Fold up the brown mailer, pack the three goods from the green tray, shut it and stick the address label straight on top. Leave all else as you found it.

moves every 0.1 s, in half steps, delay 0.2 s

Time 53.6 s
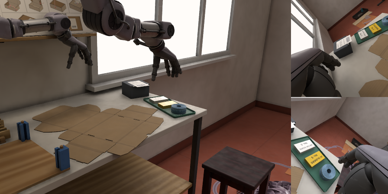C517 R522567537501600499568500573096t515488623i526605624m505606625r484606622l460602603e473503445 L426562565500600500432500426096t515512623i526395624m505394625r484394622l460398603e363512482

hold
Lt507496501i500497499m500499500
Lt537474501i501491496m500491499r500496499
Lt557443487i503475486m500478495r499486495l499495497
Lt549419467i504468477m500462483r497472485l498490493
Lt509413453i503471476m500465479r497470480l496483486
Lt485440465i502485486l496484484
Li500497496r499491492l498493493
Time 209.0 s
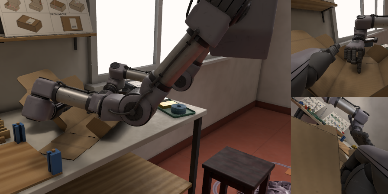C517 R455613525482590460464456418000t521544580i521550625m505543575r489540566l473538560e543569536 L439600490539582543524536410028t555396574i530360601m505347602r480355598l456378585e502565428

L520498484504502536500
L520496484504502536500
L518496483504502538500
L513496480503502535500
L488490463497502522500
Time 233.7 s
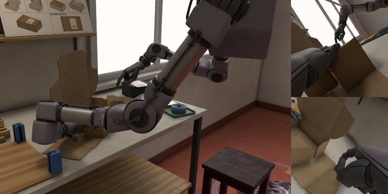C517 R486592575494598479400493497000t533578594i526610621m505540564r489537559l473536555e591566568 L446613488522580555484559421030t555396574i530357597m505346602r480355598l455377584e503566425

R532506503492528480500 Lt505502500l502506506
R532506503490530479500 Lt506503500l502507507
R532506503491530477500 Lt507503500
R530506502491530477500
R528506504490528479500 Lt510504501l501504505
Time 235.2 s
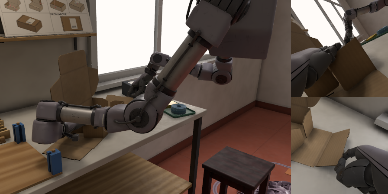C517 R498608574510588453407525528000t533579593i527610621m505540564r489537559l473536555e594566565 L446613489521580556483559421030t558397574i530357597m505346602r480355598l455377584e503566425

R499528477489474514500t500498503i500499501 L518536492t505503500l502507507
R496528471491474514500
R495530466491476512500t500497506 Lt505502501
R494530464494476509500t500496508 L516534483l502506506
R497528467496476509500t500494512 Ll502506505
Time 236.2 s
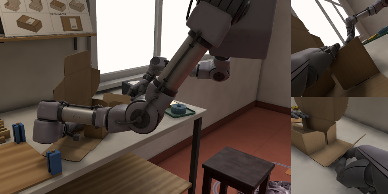C517 R493611567505584446401499489000t532575597i526609622m505540564r489537559l473536555e591565568 L446613488521581555483559421030t554396574i530357597m505346602r480355598l456379587e504567425

R496482501505476513500t501503496 Ll501502501
R497486495503476515500t500503496i500503499 L520530494l500500499
R497488495503476513500 L519532496t506503501
R495490493503478513500i500504499 Ll501500500
R492490490503478515500 L517534496l500499499
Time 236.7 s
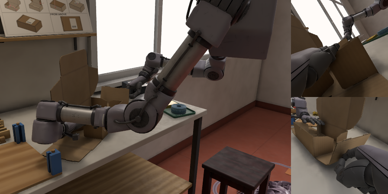C517 R490606569505588452407486465000t532578595i526607622m505540564r489537559l473536555e585564571 L446613488525581554486558420030t555396574i530357597m505346602r480355598l456380585e503566425

R492490490505478515500i501506498 Ll501501502
R492490492505478513500 Ll500499499
R492492492505478513500i501506497 Lt506503501l501503505
R492494490503478513500 L522532495
R490494488503478513500i501506497 L524534495l502505507
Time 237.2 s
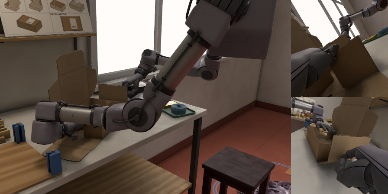C517 R486603568502590456418477448000t532578594i526609622m505540564r489537559l473536555e578564571 L446614488525581554486558420029t552395575i530357597m505346602r480355597l455376581e502566426

R488494487505478513500 L524536495t508503500l502507508
R488494487505480513500 Lt509503500
R490494488505480513500 L524536493t510504500l502507508
R489496485505476515500 Lt512505500
R485496484506474518500 Lt513506500
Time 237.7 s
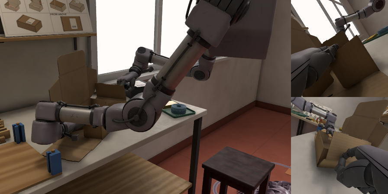C517 R481601565498592460434469432000t532578594i527613620m505540564r489537559l473536555e570565569 L445614489523581554485558420028t551395575i530357597m505346602r480355597l456378584e502566426

R481494482506472518500 Lt514506500l502506507
R481492482506472518500i500501500
R481484484506470520500 Lt512505500l501504506
R483476486508470518500
R488474481506480511500i500499501 Lt510504500
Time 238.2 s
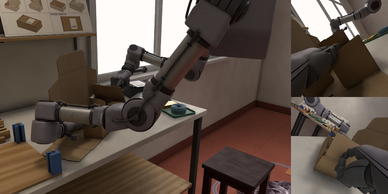C517 R473597561491593463461463416000t532578594i527613620m505540564r489537559l473536555e557564565 L445614489523581554485558420030t554396574i530357597m505346602r480355597l456378585e502566426

R494476470i500498501
R501478466i500498501 L526538491t507503500l502506507
R501478466 Lt506503500l502506507
R500492471 Ll502506507
R501508476 Lt506502500l502506507
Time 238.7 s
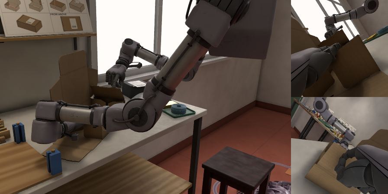C517 R469589554489593465471463412000t532578594i526610622m505540564r489537559l473536555e552564562 L445614489523581554484558420029t553395574i530357597m505346602r480355597l456377585e502566426

R506512483 Lt506502501l502506507
R508508492500500500500 Ll502506507
L524536493t507503500l502506507
Lt509504500
Lt510504500
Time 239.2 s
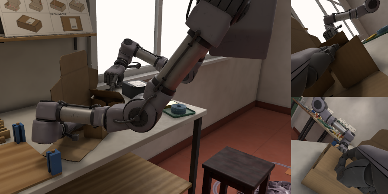C517 R468590551489593465471463412000t532578594i526611621m505540564r489537559l473536555e551565559 L445614489522581555484558420029t552395575i530357597m505346602r480355597l456378585e503566426

Ri500500499 Lt510504500
R511504498 Ll502506507
R513506497 Lt509504500
R513506497i500499500
hold
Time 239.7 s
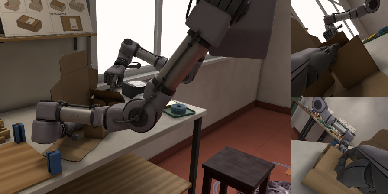C517 R469590551489593465471463412000t532578594i527611620m505540564r489537559l473536555e552565559 L445614489523581554484558420029t553395574i530357597m505346602r480355597l456378585e503566426

Lt508503500l502506507
Ri500498501 Lt509504500
Lt508503500
L522536493t508504500l502507508
Ri500499501 L518534494
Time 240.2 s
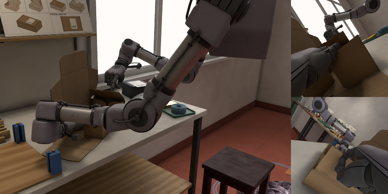C517 R469590551489593465471463412000t532578594i526609621m505540564r489537559l473536555e552565559 L445614489523581554484558420029t553395574i530357597m505346602r480355597l456378585e503566426

Ll502507508
Ri500500501 L520532494t509504501
Ri500501500 Lt510504501l502506507
hold
Ri500502499 Lt503501500
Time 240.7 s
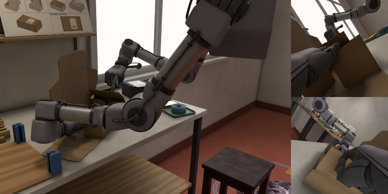C517 R469591551489593465471463412000t532578594i526609622m505540564r489537559l473536555e552565559 L445613489522581554484558420031t557397575i530357597m505346602r480355597l456378586e502566426

Lt501501500l502507507
Ri500501500 Lt501501500
Rt500497504i500499500m500500501 Ll502505506
Rt499480520i500498501m500499517 Lt506502500l502505505
Rt493453531i500498502m500516546r500501503l500500501 Ll502505505
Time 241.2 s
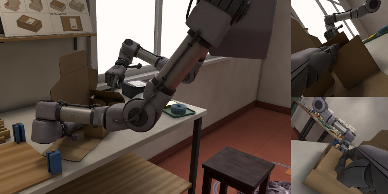C517 R469591551489593465471463412000t532578595i526610622m505540564r489537559l473536555e552565559 L445614489522581555484558420029t552395574i530357597m505346602r480355597l456379586e502566426

Rt488432526i500496503m500544556r500501504l500501503 Lt505502500
Rt486438511m500564540r500501504l500501504 Lt504502500l502505506
Rt489460500m500550515r500502504l500501504 Lt504502500l502505506
Rt494476495i500498501r500502503 Lt504501500
Rt497487496m500511498 Lt503501500l502504505
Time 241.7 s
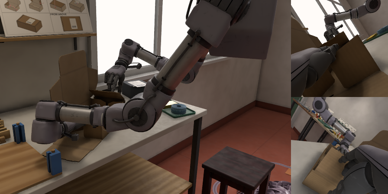C517 R469591551489593465471463412085t518501627i526606624m505597626r489539564l473537559e552565559 L445614489523581554484558420029t551395574i530357597m505346602r480355597l456379586e502566426

Rm500507499
Rm500506499 Lt504501500
Lt507502500
Ll502505506
Lt505502500l502505506
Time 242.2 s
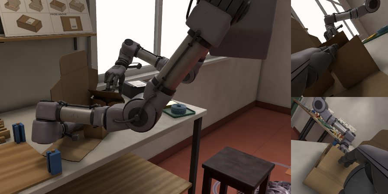C517 R469591551489593465471463412096t515488623i526605625m505608625r489540566l473538560e552565559 L445614489522581555484558420029t553395574i530357597m505346602r480355597l456378585e502566426

Rm500501500 Ll502505506
Lt505503501l502505506
Rm500500501 Lt507503501
hold
Rt500504502i500498501m500498501 Ll502505507
R506498473507498497500t500510502i499494501m500494500 Lt506503500
R507490440518498494500t500511502i499491501m500490500 Lt506503500l502506507
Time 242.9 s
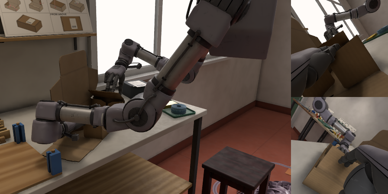C517 R469591551489593465471463412096t515489623i526605625m505609626r489540566l473538560e552565559 L445614489522581555484558420029t554396575i530357597m505346602r480355597l456377584e502566426

R505498438520498492500t500511501i499491500m500489500 Ll502505506
R504514462513500495500t500509500i499494499m500490500 Lt506502500l502505506
R504524482509500496500t500508499i499494499m500489500 Lt505502500l502506507
R506526491509498496500t500502499i500497499m500489500 Ll502506507
R505526489509498496500t500502500i500497500m500494500 Lt505502500l502506507
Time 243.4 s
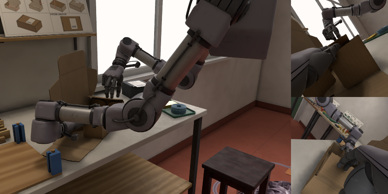C517 R469592541493597478471477407069t515506624i524590626m505592625r489540566l473538560e549569545 L445614489522581555484558420029t553395574i530357597m505346602r480355597l456377585e502566426

R503524486509500496500t500504500i500495500m500495500 Ll502506507
R505524489509500496500t500505500i499495500m500495500 Ll502506507
R506524491509500498500i500496500m500495500 Ll502506507
R506522493507500497500t499504500i500495500m500495500 Lt503501500l502506507
R507522497507500495500t500504500i500495500m500501500
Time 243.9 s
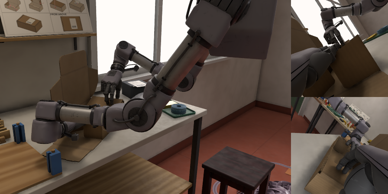C517 R468597539495599485471484406058t515510624i524584625m505584625r489540566l473538560e547570538 L445614489522581555484558420029t554396574i530357597m505346602r480355597l456377585e502566426

R506520499509500496500t500504500i500495500 Ll502506506
R506518501507500497500t500504500i500501500 Lt504502500l502506506
R508518502507500497500t500504500i500501500 Lt505502500l502506506
R508516502507500497500t500504500i500501500 Lt505502500l502506506
R508512502t500504500 Lt507503500l502506507
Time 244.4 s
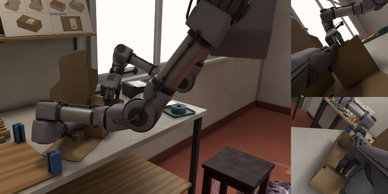C517 R468602539498600491470490405052t515516624i524582625m505585625r489540565l473538560e545570535 L445614489522581554484558420028t551395574i530357597m505346602r480355597l456379586e502566426

R508514502504500499500t500504500
R506512499507502497500 Ll502505506
R506510493507502495500t500503500i500499500 Lt506502500l502505505
R506508493505500495500t500503500 L520530494l502504505
Rr500500503 Lt505502500l501503504
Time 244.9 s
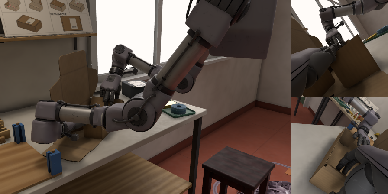C517 R468602539498600496470496405047t515521624i524583625m505585625r489540563l473538560e545570532 L445614489522581554484558420029t551395574i530357597m505346602r480355597l456380587e502566426

Rt500503500 Lt504501500l501503504
Lt503501501l502505506
Rt500503500
R508510500 Lt502501501
R508514500t500503500 Ll502505507
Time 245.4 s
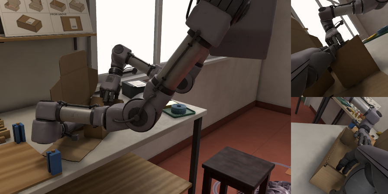C517 R468602539499600497470497405043t515525624i524583625m505585625r489540563l473538560e544570531 L445614489522581555484558420028t550395574i530357597m505346602r480355597l456377585e502566426

R508516500 Lt503501500l502505507
Rt500502500 Ll502506507
Rt500502500 Ll502506507
Rt499502500 Lt504501500l502507509
Rt499502500 Ll502506507
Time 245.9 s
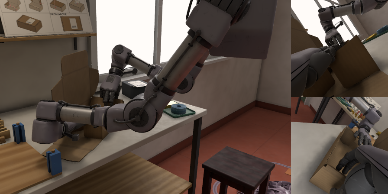C517 R468603539498600497470497405040t516529624i524583625m505585625r489540562l473538560e544570531 L445613489521581555483559421028t551395575i530357597m505346602r480355597l455377584e503566426

Rt500502500 Lt502501500l502507507
Rt500502500 L516528493t503501500l502506506
Rt500502500 Ll502506506
Rt500502500 L515528495t505502500l502505505
Lt505502500l502505506
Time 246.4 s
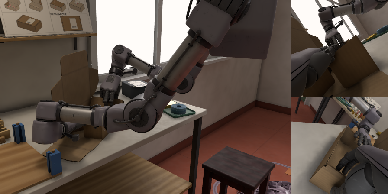C517 R468603539498600497470497405037t515532624i524583625m505585625r489540562l473538560e544570531 L445614489522581555484558420028t551394574i530357597m505346602r480355597l456380587e503566426

Rt500503500 Lt506503500l502505506
Rt501505498i500496500m500496500r500500503 Lt506502500l502505506
Rr500500502l500500499 L518530494t505502500l502504505
Rt501505498i500495500l500500498 Lt504501500l502504505
Rt501506498r500500502 Ll502504505
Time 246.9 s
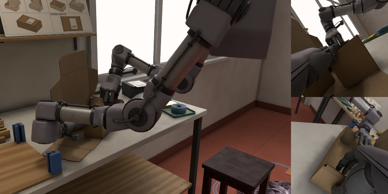C517 R468603539498600497471497404034t515533624i524582625m505583625r489541562l473538559e544570531 L445614489522581555483558420029t551395574i530357597m505346602r480355597l456379586e502566426

Rt501508498i500496500m500498500r500500501l500500498 Ll502504505
Rt501509498i500496500m500497500 Ll502505506
Ri500496500l500501499 Lt504502500l502505506
Rt501511497i500495500r500499501l500501499 Lt505502500l502505506
Rt501513496i500494499m500496499 Lt507503500l502505506
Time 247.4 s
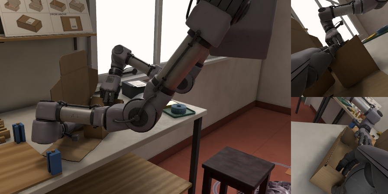C517 R468603539498600498471497404032t515533624i523580625m505581625r488542561l473538557e544570531 L445614489522581555483558420028t550394574i530357597m505346602r480355597l456378585e502566426

Rt501514496i500494499m500495499l500500499 Lt507503500l502505506
Rt502515495i500493499r500499500 Lt506502500l502505506
Rt502516494m500496499 Ll502506506
Rt502517494i500493499m500496499l500500499 Lt506502500l502506506
Rt502518494m500496499r500499500 L519526496t504501500l502505506
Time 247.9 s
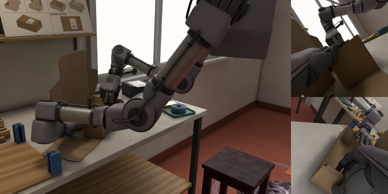C517 R468603539498600498471498404028t515535624i523578625m505578624r488542560l473538555e544570531 L445614489522581554484558420028t550395574i530357597m505346602r480355597l456379586e502566426

Rt502518493i500493499m500496499 L519520496l502506507
Rt502519492i500493499m500496499 L517516496t503501501l502506507
Rt502520492i500493499m500496499r500499500 L515516495l502504505
Rt503521492i500493499m500496499 L513516497l501503504
Rt503522491i500493499m500496499r500499500l500501499 Ll501502503
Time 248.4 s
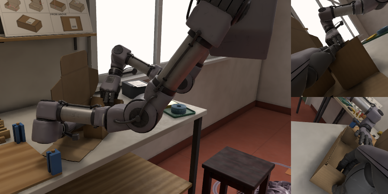C517 R468603539499600498471498404025t515536623i523575625m505576624r488543559l473538555e544570531 L446613488523581554484558420029t551395575i530357597m505346602r480355597l456380588e503566425

Rt503523491i500493499m500496499 Ll501503504
Rt503523490i500493499m500496499 Lt500500499l501503504
Rt504524489i500492499m500496499r500498500 Ll502504505
R509516498t504524490r500499499l500500499 L513516497t501500499l502504505
R509524498t504525489i500492499m500495499l500500498 L513514497t501500500l502504505
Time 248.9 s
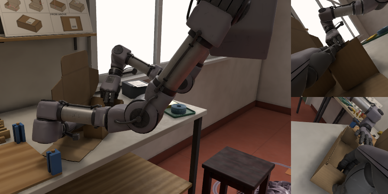C517 R468603539499600498471498404022t514537623i523574625m505574623r488543559l472539554e544570531 L446613488522581555484558420029t551395574i530357597m505346602r480355597l456377585e503566425

R511534496t503521491i500494499m500497500r500499499l500501498 L511512498l502504505
R513542497t503520492r500499499 Ll502504504
R513544497t502518493i500496499m500499500 Lt503501500l502504504
R515542497t502517494i500497500r500499499l500500499 L511514496l502503503
Rt502516494i500498500m500501500 L513514497t503501500l501503502
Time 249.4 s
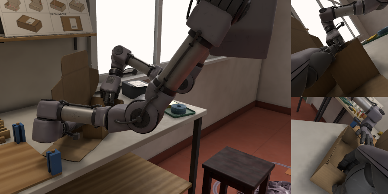C517 R468604539497600499472498404021t515536623i523572624m505572623r488544557l472540552e544570530 L446612488523581555484558420029t552395574i530357597m505346602r480355597l456379587e504566425

Rr500499499 L513512497l501502501
Rt502516495i500499500 Ll501502501
L511512498l501501500
R516538501t502516495 Ll501500499
L511510498l501500498
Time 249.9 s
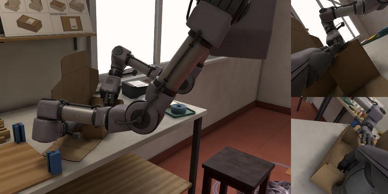C517 R467604538497600500472499404024t515534623i523573624m505574623r488544556l472540551e544570530 L446612488523581554485558420030t555396574i530357597m505346602r480355597l456380588e504567425

Rm500501500 Ll500499497
Ll500498496
R516538501t503526490i500493499m500495499r500499501l500500501 Ll500497495
R516540501t505538481i499486497m500488497 Ll500497495
Rt505539480i499486497m500488497 Ll500498495
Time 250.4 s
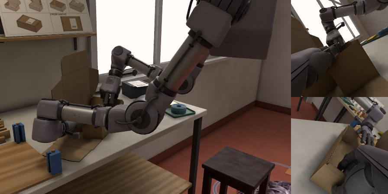C517 R467604538497600500472499404024t515534624i523573624m505574623r488544555l472540551e544570529 L446612488523581554485558420030t555396574i530357597m505346602r480355597l456378586e504567425

Rt506541479i499485496m500488496 Ll500497494
R516542501r500499500l500500499 L508508500t499500500l500497494
L508510500l500500501
Rt506540478 L508510500t501501501l501504506
Lt503501501l501505508
